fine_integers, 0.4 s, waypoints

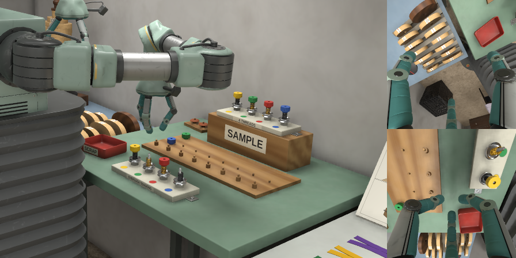R 436 -89 95, -1 0 -100, -87 49 1, 34, tips 0 -25 146, 21 12 146, -21 13 146. L 382 232 260, 0 0 -100, 0 -100 0, 142, tips 0 82 147, 71 -41 147, -71 -41 147. Base. Camera -494 -1268 559, 64 70 -30, 75 -66 4
43623,-8916,9496,15832,-27041,-18,3368,0,-2489,14647,2138,1189,14650,-2149,1311,14630,38249,23174,25978,-31410,-24,40,14210,0,8200,14657,7109,-4104,14653,-7109,-4103,14653,0,0,0

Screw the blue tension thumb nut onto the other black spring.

53304,-4652,6660,17779,-25928,17,3334,0,-2450,14658,2165,1166,14668,-2196,1380,14628,38222,23173,25998,-31414,-25,31,14210,0,8202,14656,7110,-4104,14653,-7109,-4103,14653,-5,5,1
